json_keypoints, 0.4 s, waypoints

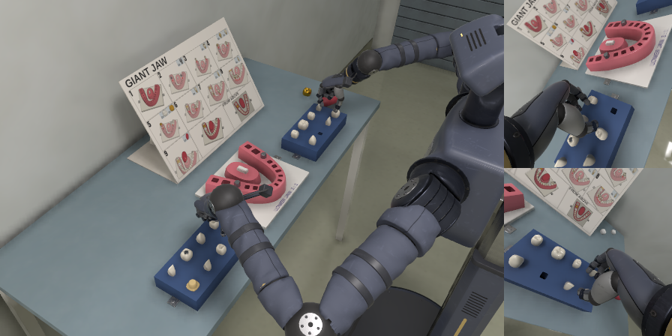R 508 -296 105, 0 0 -100, 100 -4 0, 22, tips 15 21 125, 15 72 125, 6 44 74, -10 40 66, -21 39 60. L 508 329 103, 0 0 -100, -83 56 0, 22, tips 15 -21 124, 15 -72 125, 6 -44 74, -10 -41 65, -21 -39 60. Base. Camera 15 943 1020, 40 -62 -68, -84 -55 1
{"right": {"points": [507.9, -296.1, 224.9, 487.2, -294.7, 104.8, 529.4, -296.5, 104.9], "thumb": [15.2, 21.0, 124.6], "index": [14.9, 72.5, 125.5], "middle": [5.9, 44.0, 73.8], "ring": [-9.5, 40.3, 65.5], "little": [-21.3, 38.9, 59.5]}, "left": {"points": [507.9, 329.2, 223.2, 490.3, 341.2, 103.2, 525.1, 317.8, 103.1], "thumb": [15.1, -21.0, 124.4], "index": [15.5, -72.3, 125.0], "middle": [6.5, -43.6, 73.9], "ring": [-9.7, -40.6, 65.4], "little": [-21.0, -38.7, 59.9]}, "base": [0.0, 0.0, 0.000]}

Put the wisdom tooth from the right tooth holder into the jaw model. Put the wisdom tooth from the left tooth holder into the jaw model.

{"right": {"points": [498.4, -338.5, 222.7, 477.7, -338.3, 102.7, 519.7, -337.4, 102.8], "thumb": [15.4, 20.8, 124.6], "index": [14.7, 72.6, 125.4], "middle": [6.2, 43.7, 73.3], "ring": [-9.5, 40.4, 65.3], "little": [-20.7, 38.9, 59.5]}, "left": {"points": [536.4, 400.5, 226.4, 515.7, 403.4, 106.3, 557.4, 397.7, 106.4], "thumb": [15.0, -21.0, 124.4], "index": [15.2, -71.6, 124.9], "middle": [6.5, -43.7, 74.1], "ring": [-9.7, -40.6, 65.6], "little": [-20.7, -38.7, 60.0]}}
